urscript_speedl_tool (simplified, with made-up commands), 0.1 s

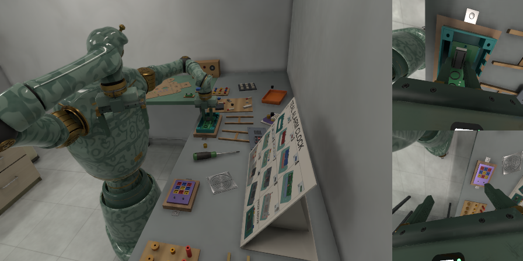R -254 322 593, -1 100 1, 98 1 19, 110. L -6 564 1053, 0 100 1, 97 0 -25, 27. Base. Camera 1404, -6 51 86, 99 12 0

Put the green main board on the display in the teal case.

right: speedl(in_tool([0.000, 0.000, 0.000, 0.00, 0.00, 0.00]), a=5)
right: rq_move(0)
left: speedl(in_tool([0.000, 0.002, -0.078, 0.00, 0.00, 0.00]), a=5)
left: rq_move(193)
set_base([0.000, 0.000, 0.00])
